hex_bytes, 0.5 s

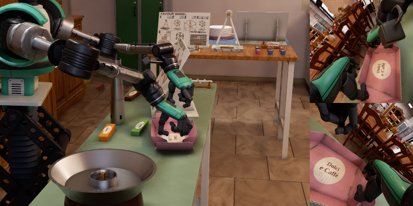R 64 566 1539, -2 100 -5, 100 2 -8, 22, tips 16 21 107, 17 73 107, 6 44 75, -10 40 66, -21 39 60. L 87 506 1697, -1 100 -1, -67 0 74, 27, tips 16 -18 106, 16 -77 108, 6 -43 74, -10 -40 66, -21 -39 60. Camera 1454, 0 28 96, 100 0 0

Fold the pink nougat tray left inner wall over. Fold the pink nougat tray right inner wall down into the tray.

46C7617498D37797A6D7B80682E7ED81779A7E87FA8007E880A7FF7EC8008008008E778E95680F805879B76800800800800800800800800800800800800800800800
